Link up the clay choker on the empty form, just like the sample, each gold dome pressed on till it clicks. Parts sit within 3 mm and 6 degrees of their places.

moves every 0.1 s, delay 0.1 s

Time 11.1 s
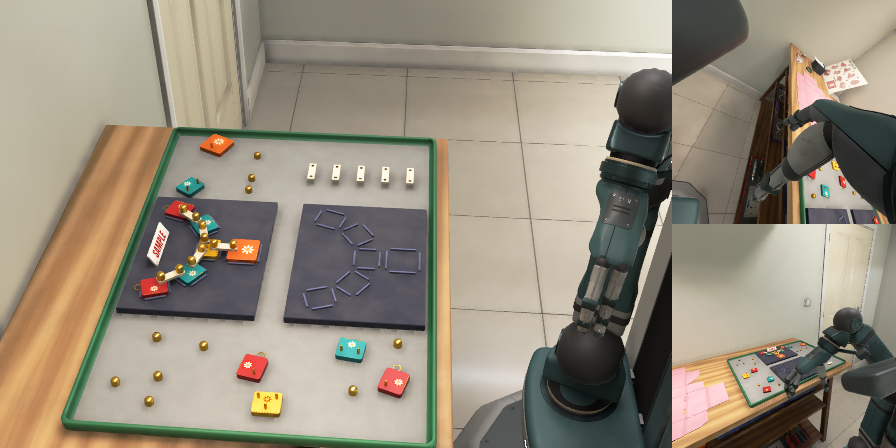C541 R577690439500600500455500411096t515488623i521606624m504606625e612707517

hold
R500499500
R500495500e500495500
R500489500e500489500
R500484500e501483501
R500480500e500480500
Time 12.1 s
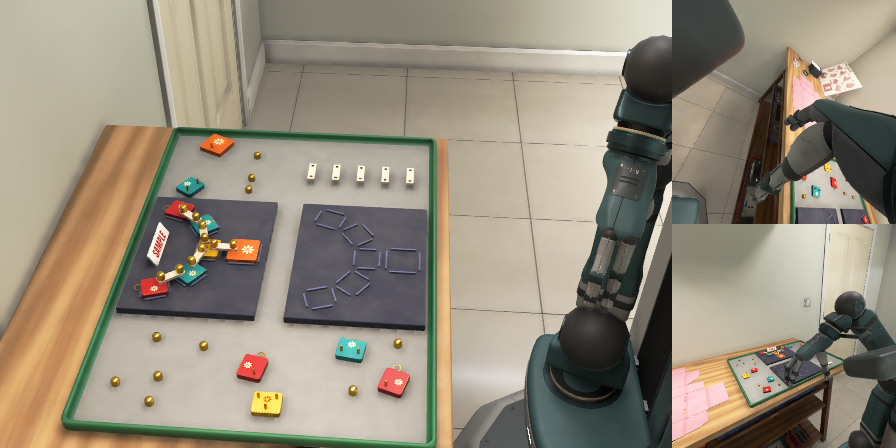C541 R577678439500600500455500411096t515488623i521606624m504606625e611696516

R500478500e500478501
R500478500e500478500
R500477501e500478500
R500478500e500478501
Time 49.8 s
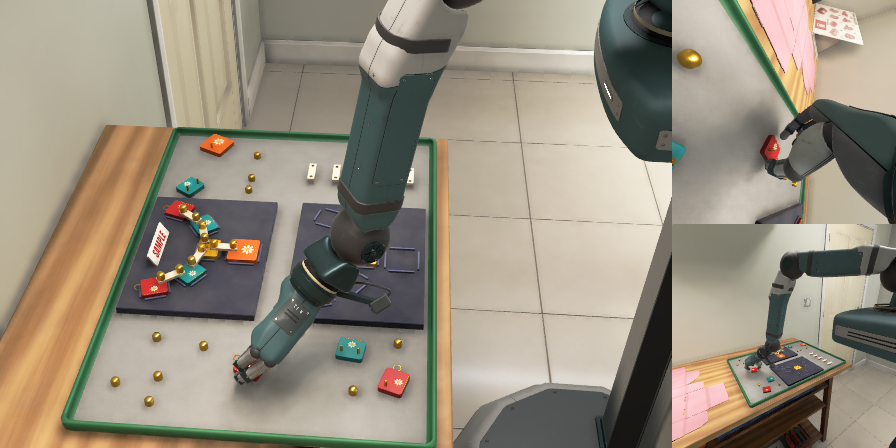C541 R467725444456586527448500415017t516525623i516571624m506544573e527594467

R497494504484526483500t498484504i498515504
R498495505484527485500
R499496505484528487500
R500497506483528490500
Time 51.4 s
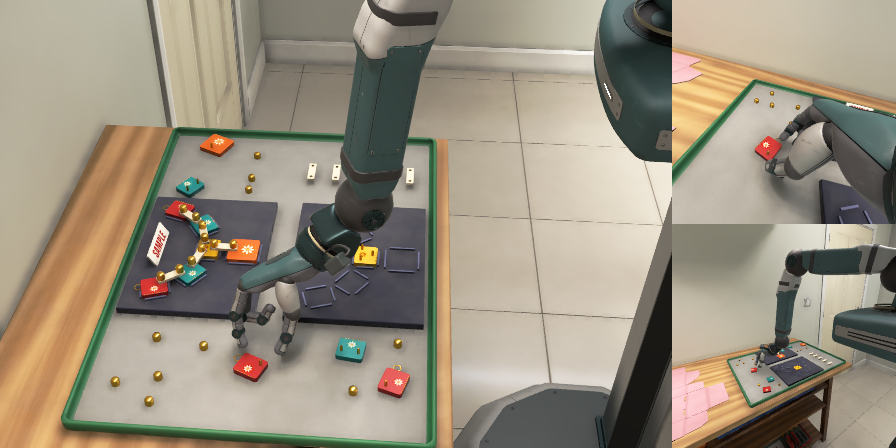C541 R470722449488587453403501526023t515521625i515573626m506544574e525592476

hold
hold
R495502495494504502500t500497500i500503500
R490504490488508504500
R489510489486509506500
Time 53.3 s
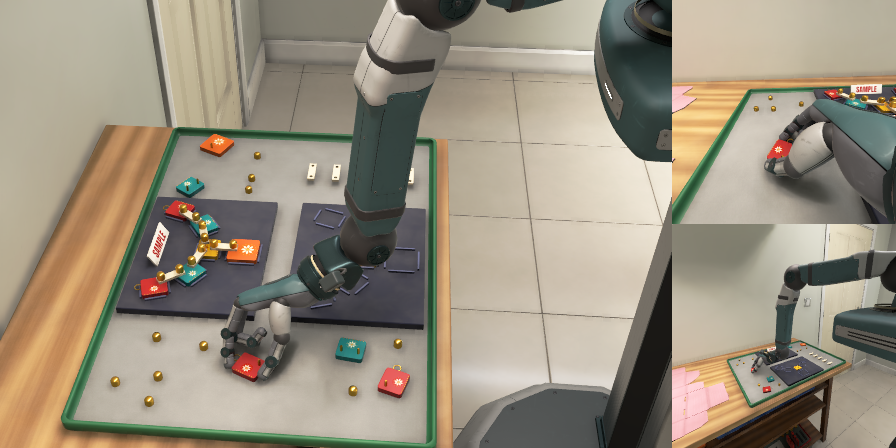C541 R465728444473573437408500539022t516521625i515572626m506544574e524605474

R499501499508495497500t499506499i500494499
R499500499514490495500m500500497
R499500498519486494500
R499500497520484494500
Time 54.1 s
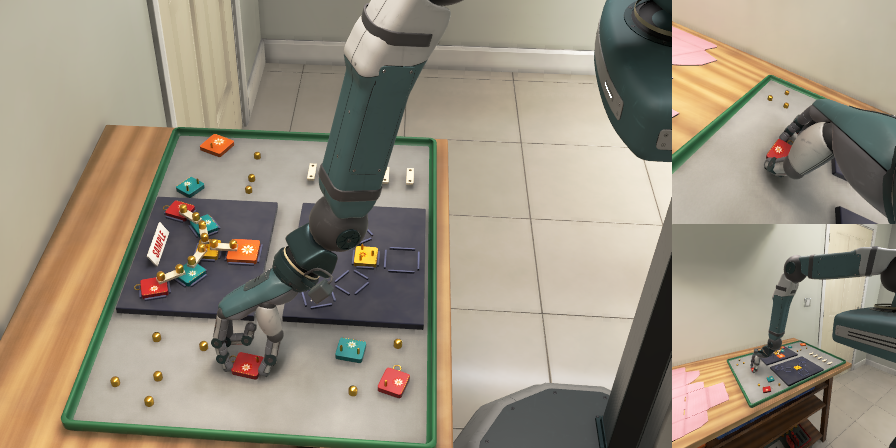C541 R464727444496593465400499510021t517522625i515571626m506544569e525597473

R500501496521474502500
R501501496520473503500
R502501496520472505500t496505499i501494499
R503501496519471507500
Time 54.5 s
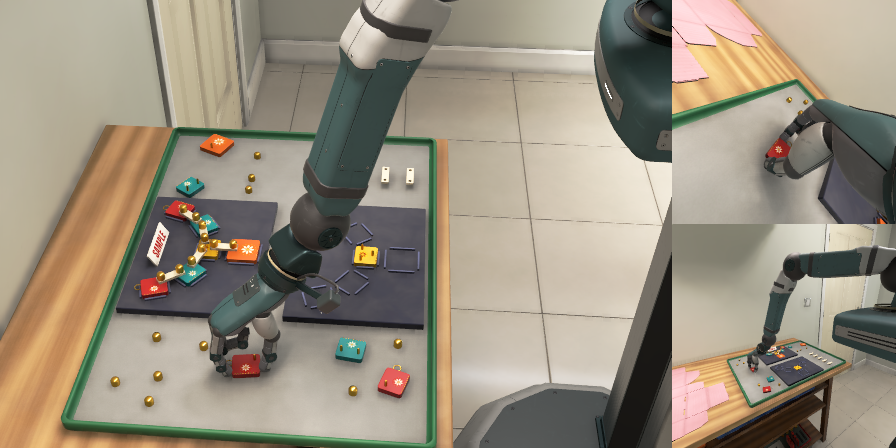C541 R464727443501600492403499475021t517522624i515571626m506544568e525596472

R503502496518471509500
R503502497516474510500
R503502498511483506500t501505499
hold
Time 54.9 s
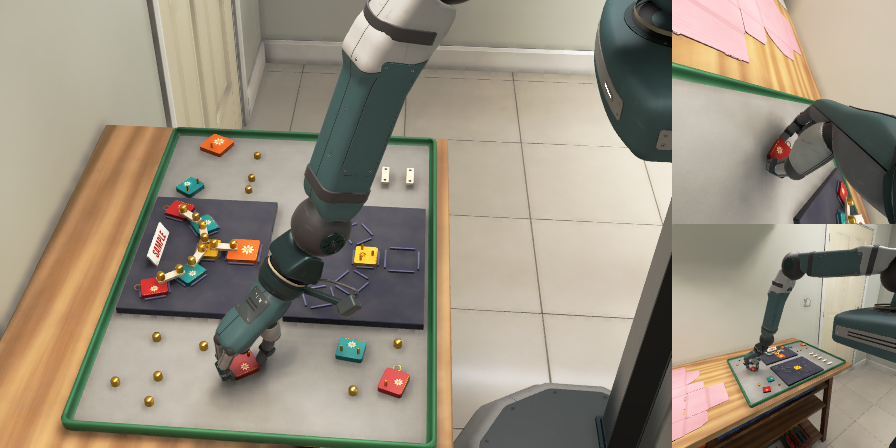C541 R465727443488598515420499440021t514522624i515571626m506544568e526595470

hold
hold
R502493500500500500500t501509499i502491499m500500499
R503484503499502500500i502490498m500501497
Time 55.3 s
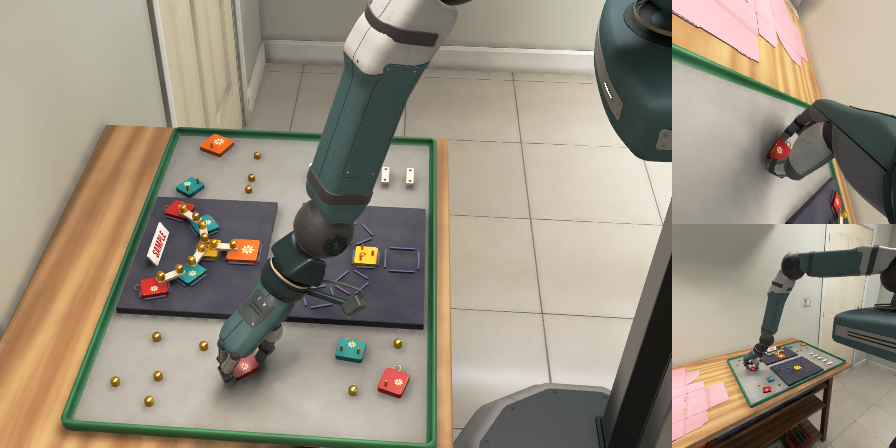C541 R465727443485597518424500435021t515522624i515571626m506544568e526595469

R509476511497505500500i501492498m500500497
R518474522496508499500t500506499i500494499m500501498
R527480531495511499500t501505499i500495499m500500501
R532488538494512500500t501506499
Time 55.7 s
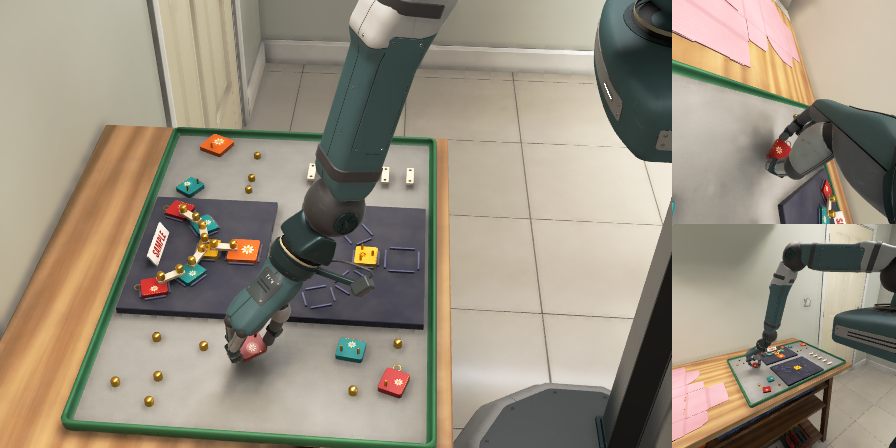C541 R469719447486598516420498440021t515522624i515571625m506544565e528586471

R534495540494513500500t501507499i501493499
R533498541494513500500t501508499i501492499
R532504539494513499500t501509499m500500499
R528508534495512500500i501491498m500500498
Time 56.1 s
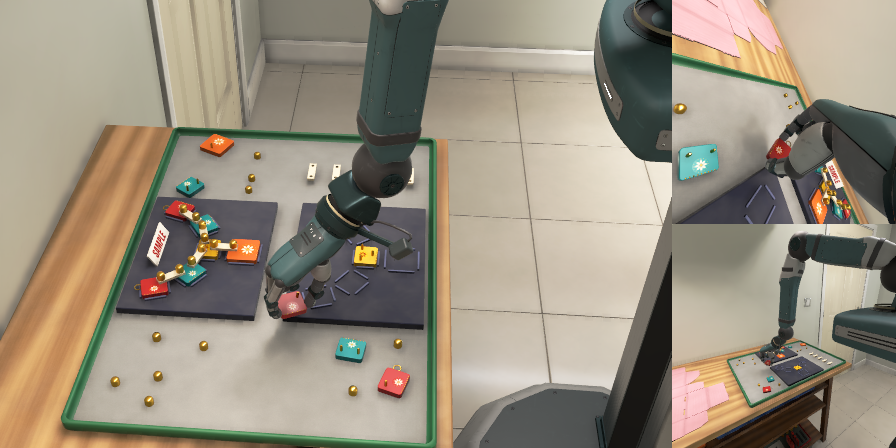C541 R484716464488599508410493458021t515522624i515571626m506544567e527578480

R518514523496509500500
R509517512498505500500t501505499i501494499
R503513505i500495499m500500501
Rm500500502
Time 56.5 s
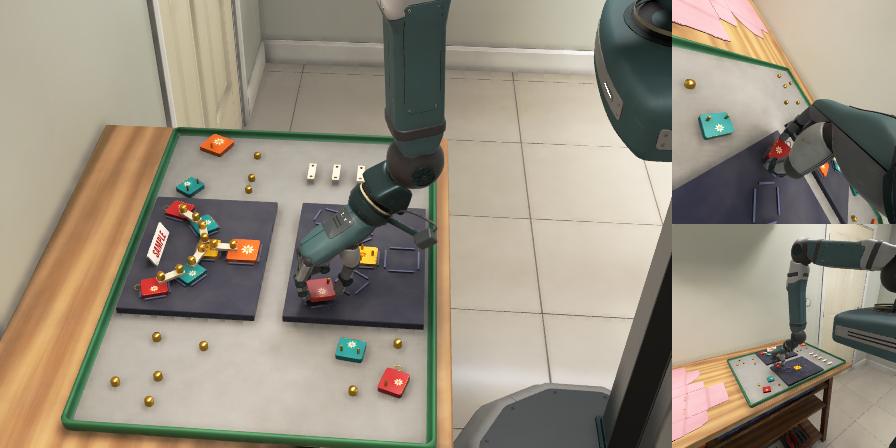C541 R490721471489599504406491468021t515522625i515570626m506544565e525583483

hold
hold
hold
hold
R500500500
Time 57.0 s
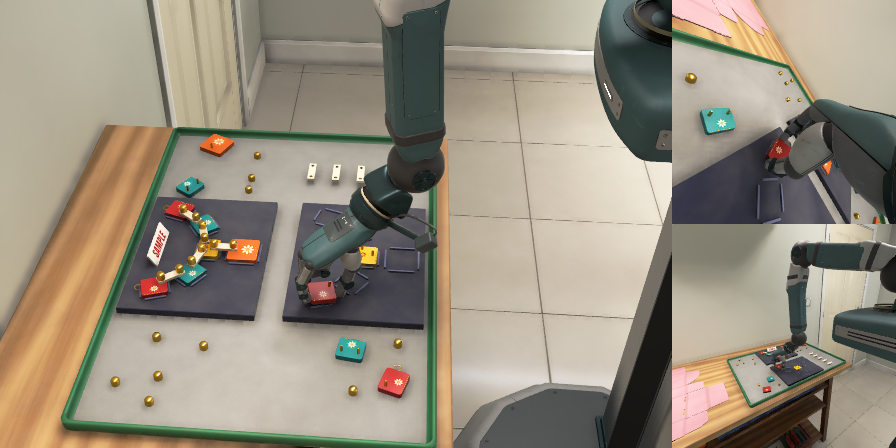C541 R490722472489599505406491468021t515522625i515571626m506544567e524584483

Rt500506499m500500501
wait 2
R498500502
R497500503501499500500
hold
R499500501
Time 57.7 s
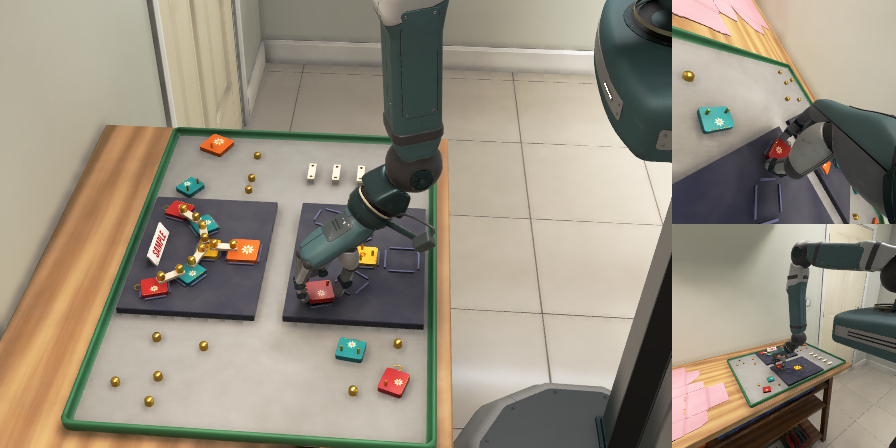C541 R490722473489599506406491468021t515522625i515571626m506544567e524584483

hold
R500500501500500500500
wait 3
R499501501
R497501501500500501500
R498503501
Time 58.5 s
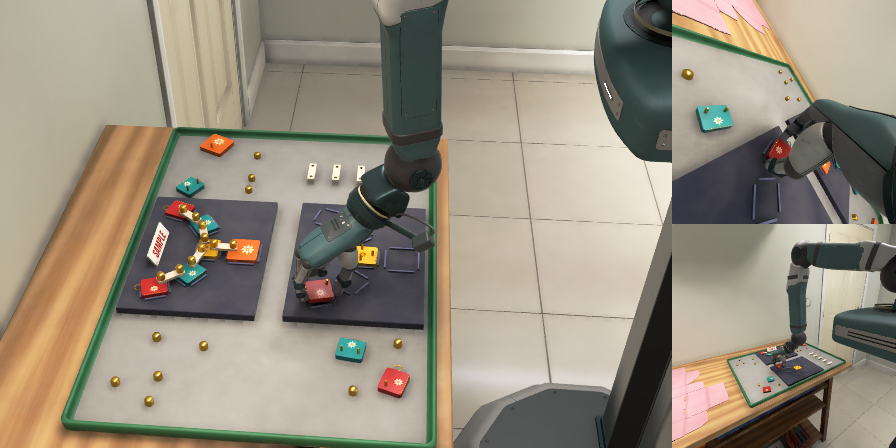C541 R489722473489599506406491468021t515522625i515571626m506544567e524584484

R499504501
R501503500
R501502499
R503501498499500500500
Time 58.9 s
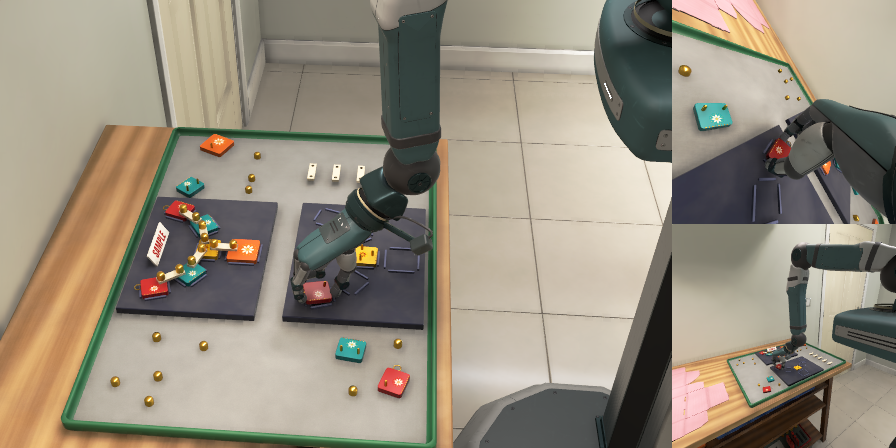C541 R489723473488599506406491467021t515522624i515571626m506544567e524585484

R503501498
hold
R501502500
hold
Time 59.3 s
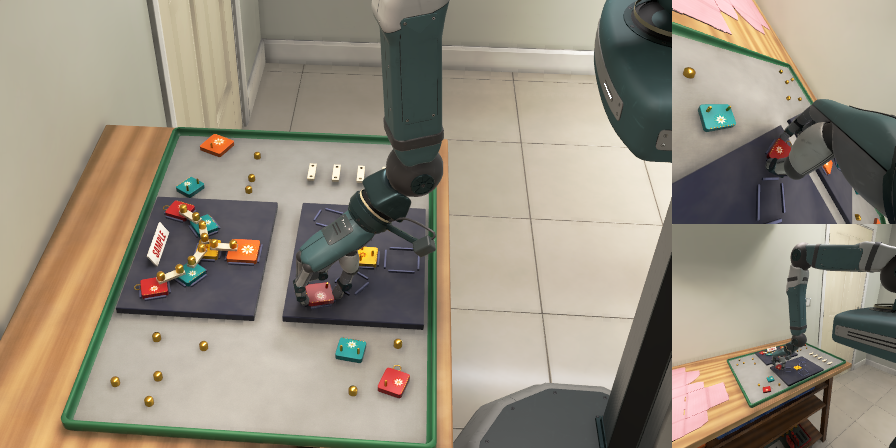C541 R490724472488599505406490468021t515522624i515571626m506544567e524586483

hold
Rt501502500i501497500
Rt500499500i500499500
Rt500498500i500502500
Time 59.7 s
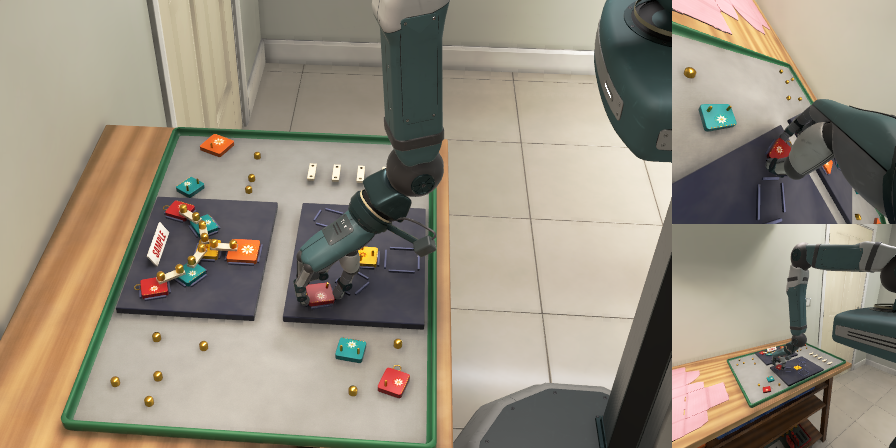C541 R490724473488599505406491468021t515522624i515572626m506544567e524586483

Rt500496500i500503500
hold
hold
Rt500496501
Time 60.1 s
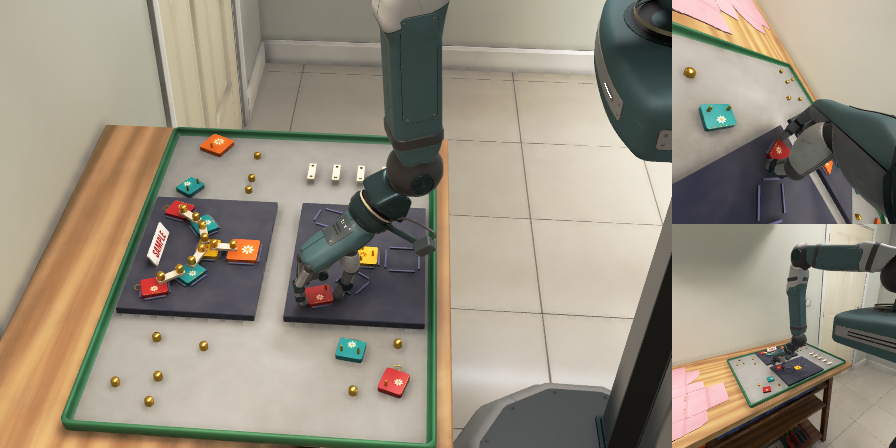C541 R490724473488599505406491468023t514521624i515575626m506544567e524586483

hold
R500499500t500495501
R500494501
R501490501501500497500
R504487502502500493500t501501500m500500503
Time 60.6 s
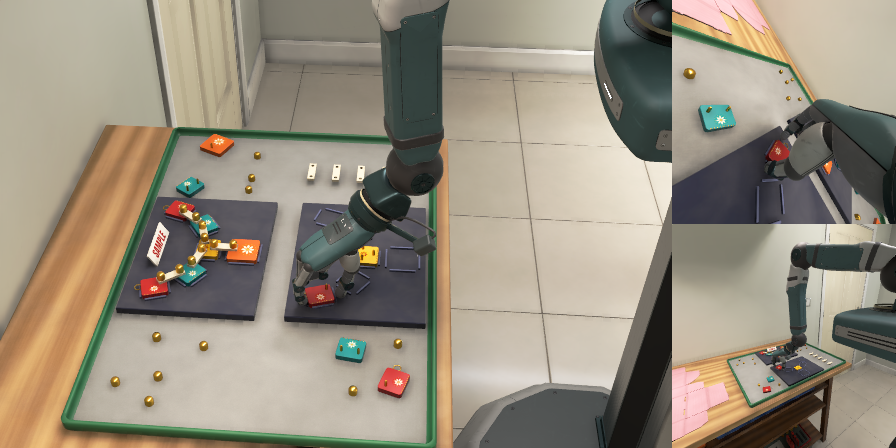C541 R490722473489599505406491468028t514517625i515575626m506544567e524583483

R504488501502500492500t501502499m500499505
Rm500499505
R501498500500500498500m500500504
hold
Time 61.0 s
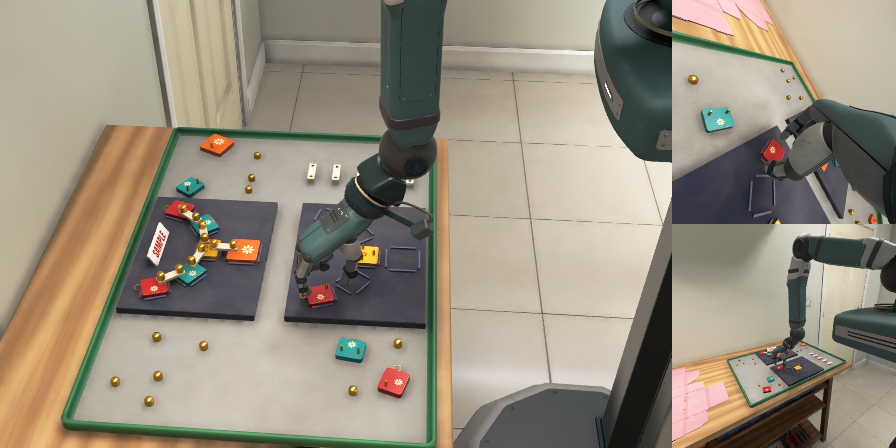C541 R492719473497600507405499468026t515518624i515575626m506543572e526578484

hold
R493496514499504500500t500496500i500504499
R485492528499509500500
R478493542498513500500t500496500
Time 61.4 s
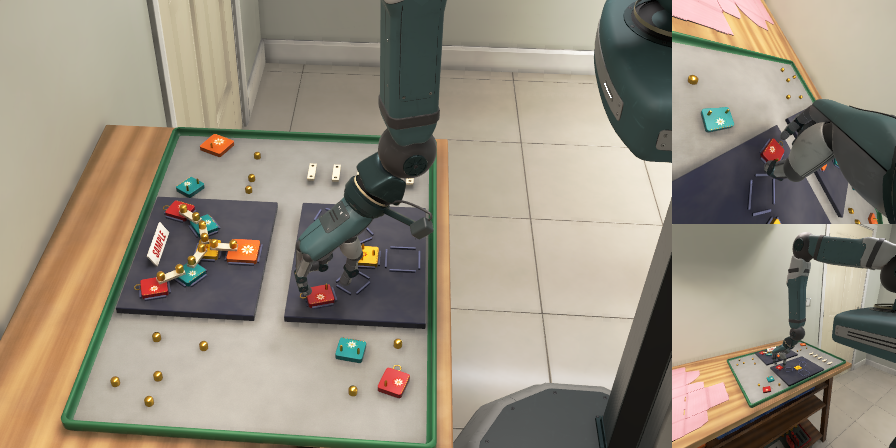C541 R491718475497600507405500469027t515518624i515576626m506544574e526578485

R475497550498515500500
R473499555498516500500
R473500556498516500500
R473500557498516500500
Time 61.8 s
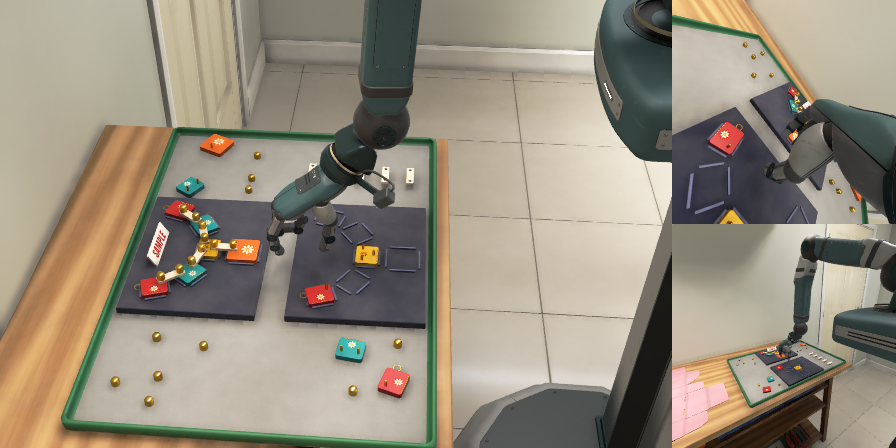C541 R481716493499600505401499489032t515514624i515579625m506544574e524577498

R474500557498515500500
R473500557498514500500
R473500556498513500500
R474500556498513501500
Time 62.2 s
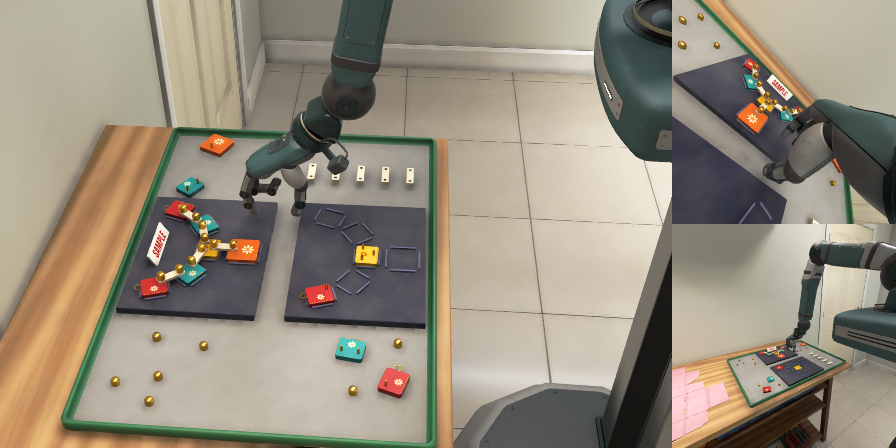C541 R470716515500600501401500511032t515514624i515579625m506544574e524579512

R474499557498513501500
R474499557498512501500
R474500556498511501500
R474500556499511501500
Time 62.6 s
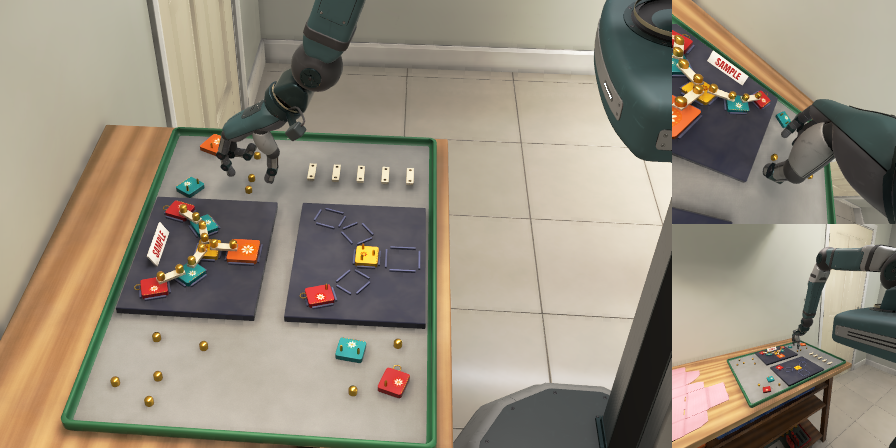C541 R459716537499600498404500529032t515514624i515579625m506544574e525584524

R474500556499510501500
R474501555498510501500
R475504553498510502500
R480511543499508502500
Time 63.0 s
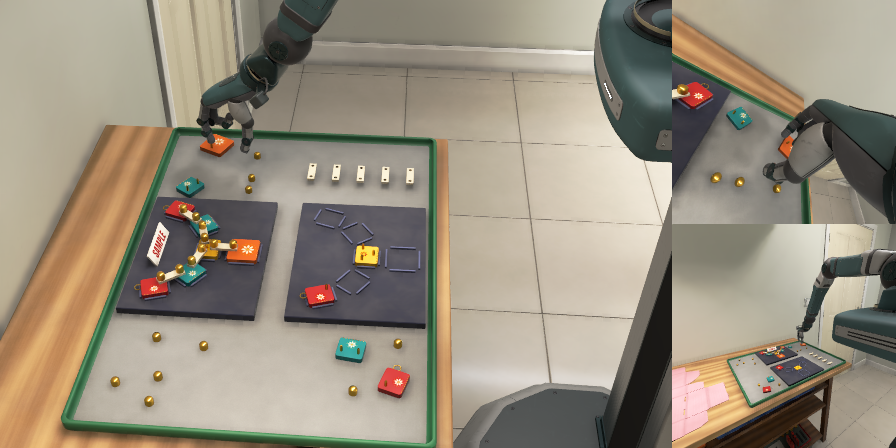C541 R448717560498600496410500543032t515514624i515579625m506544574e526594533

R487516531499505501500
R494513516
R498505506500501501500
hold
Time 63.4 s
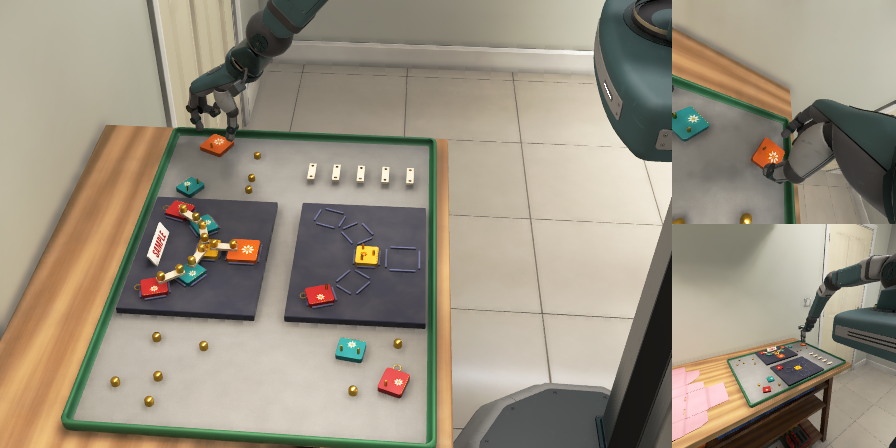C541 R441722573497600494414501550032t515514624i515579625m506544574e527608538

hold
hold
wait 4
R500500499
hold
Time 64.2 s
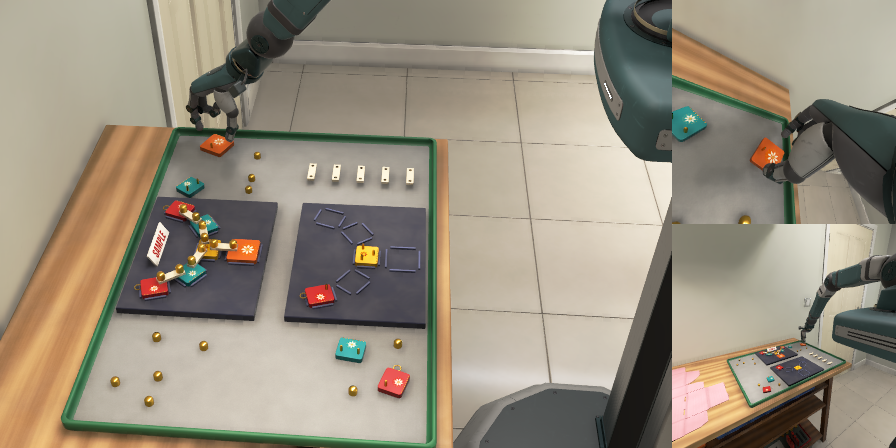C541 R441722573496600494414500551032t515514624i515579625m506544574e527608538

hold
hold
R502507500
R503514500
R502516501
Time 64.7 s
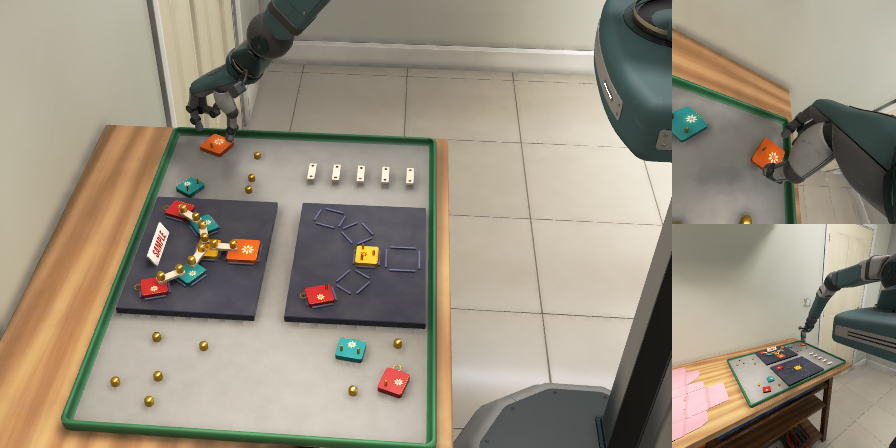C541 R442723573496600494414500551032t515514624i515579625m506544574e527610538

R500513501
hold
hold
hold
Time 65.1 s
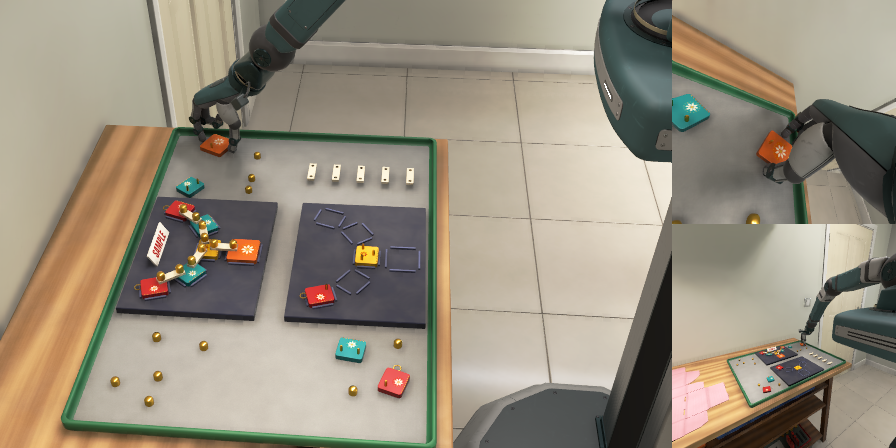C541 R442727573496600494414500551033t515514624i515579625m506544574e527613538

Rt500506500i500495500
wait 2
R500501500t500500501i500500501
Rt500503500i500497500m500500499
Rm500500497
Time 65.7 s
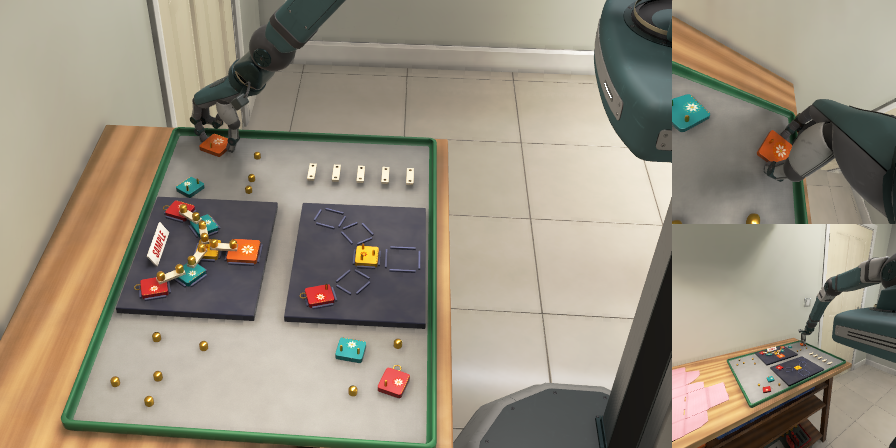C541 R442727573496600494414500551028t515517625i515576626m506544574e527613538

R500501500498502501500t501505499i501495499
R500501499493512505500m500500497
R501501499487521510500m500500497
R501502498484526514500
R501503498484525516500i500496500
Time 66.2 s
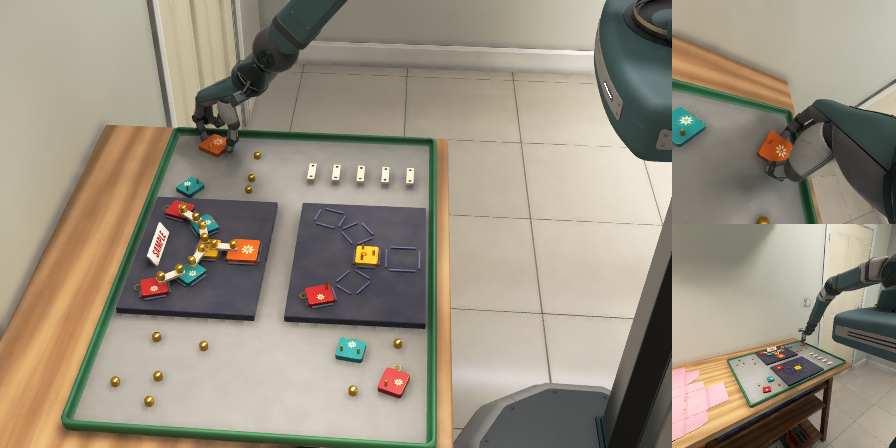C541 R442727572488598486422500563027t514518624i515576625m506544570e528613538

R502503497486523518500
R502504496487520519500
R502504496488518519500
R502505496489516520500
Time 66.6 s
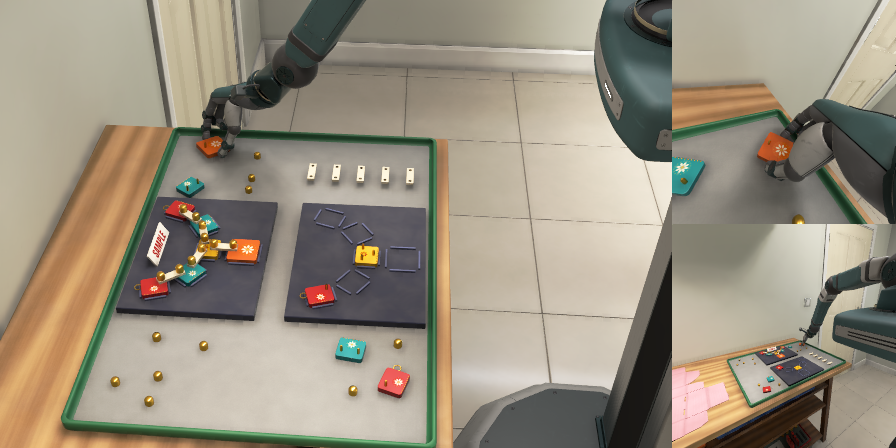C541 R441727571459588475447499585026t515519624i515576625m506544569e528612539

R501505496491513521500
R501505495492511519500
R500503496494506513500
R500502498
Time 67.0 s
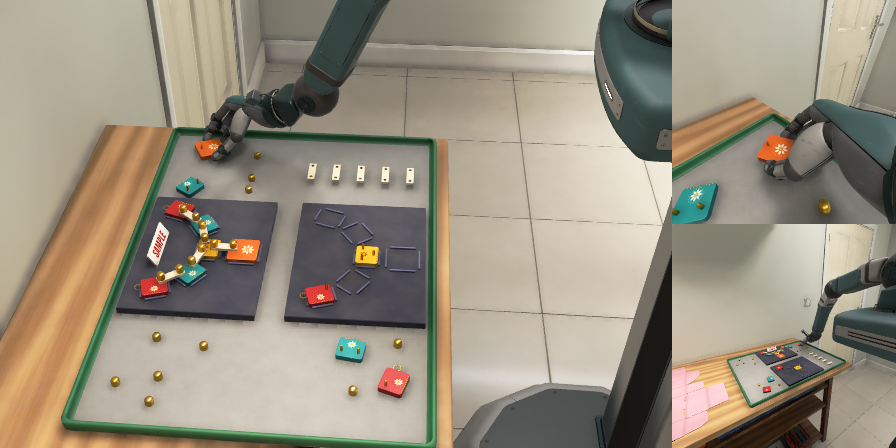C541 R441728569433570474464499593026t516519624i515576626m506544569e528617538

hold
R500501500500500500500
Rt499502500i500496500
Rt500501500i500499500
Rt500499500i500501500
Rt500497500i500504500
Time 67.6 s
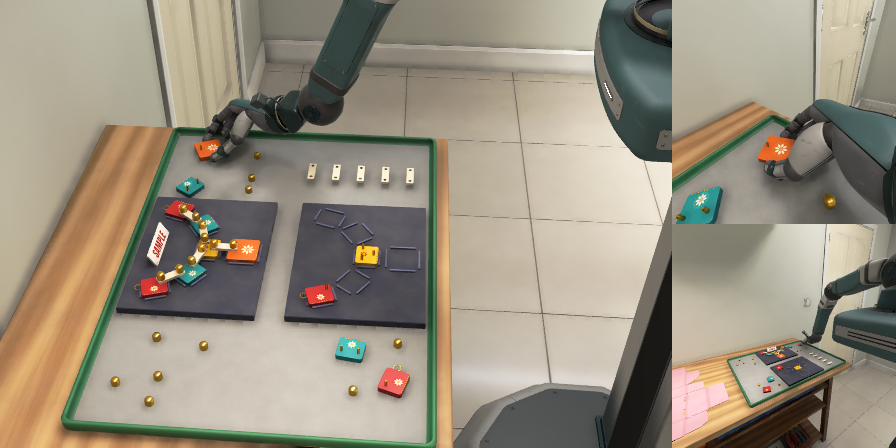C541 R441728569429565475466499594027t516518624i515576626m506544569e528619538

Ri500503500
hold
Ri500502500
hold
R499500500500499499500i499503500
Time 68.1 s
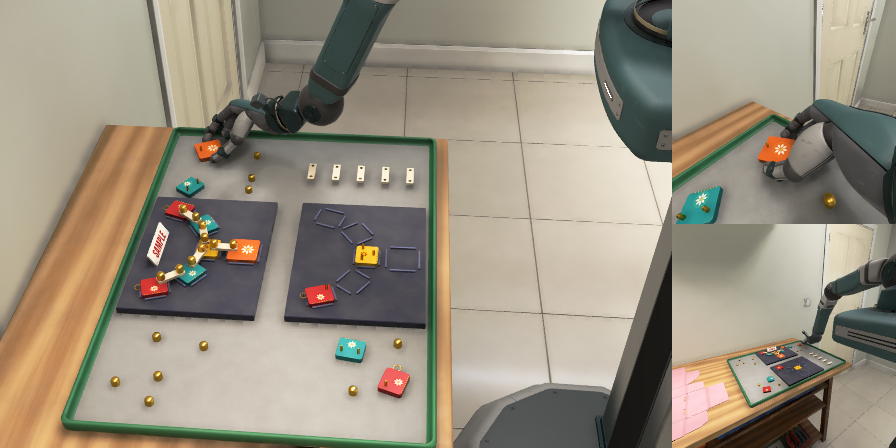C541 R441728569429566475466499594030t516516624i516578626m506544569e528619538

R498495500502497494500t499498500
R497490500505493487500i499503500
R496488500509488481500i500501500m500500501
R495491500512483477500i500499500m500500503
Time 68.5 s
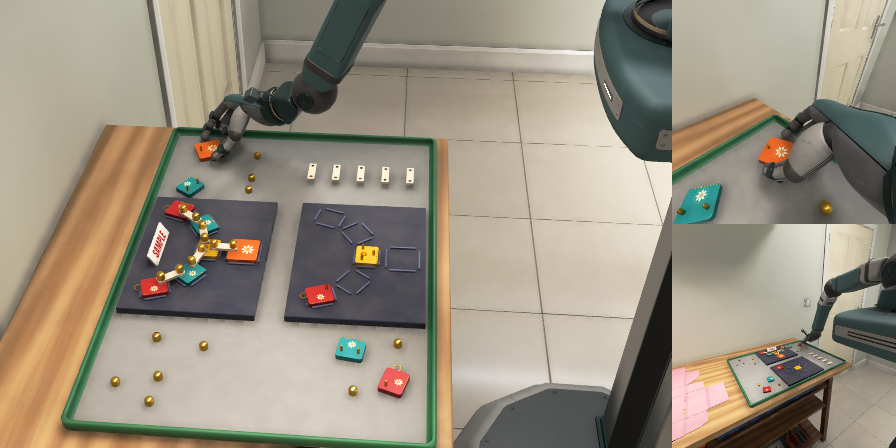C541 R440726569439575474460500592033t516515624i515580626m506544569e528615538

R495493500514479476500m500500504
R495494499515477478500m500500504
R495494498515475481500
R496496498516474483500
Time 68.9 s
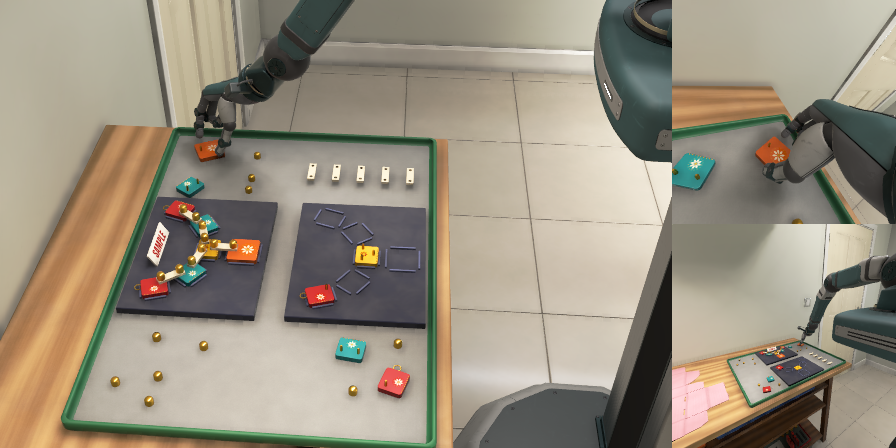C541 R440724569473594478435499576032t516514624i515580626m506544573e527609538

R497496498517473486500m500500501
R497497497517472488500
R497497496518472490500
R498498496519472492500
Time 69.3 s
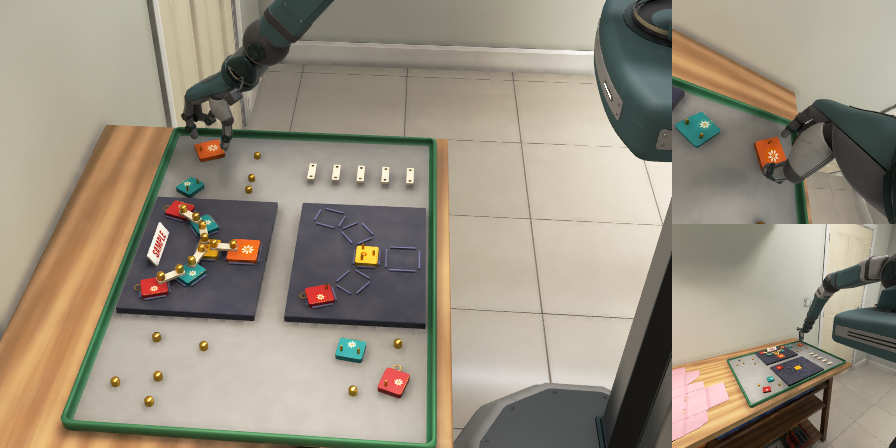C541 R439723569498600496411500545032t516514624i515579626m506544574e526609536

R499498496519472494500
R500498496520472495500
R500499496522473498500
R500499497521475500500
